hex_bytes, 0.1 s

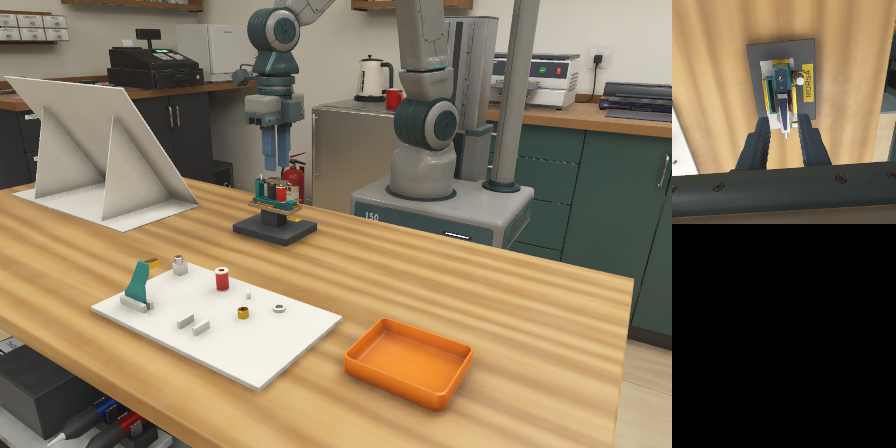R -105 213 870, 0 100 0, 53 0 85, 27. Base. Camera 353, 0 36 93, 100 -1 0

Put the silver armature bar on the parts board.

800802834800800800C14800800800
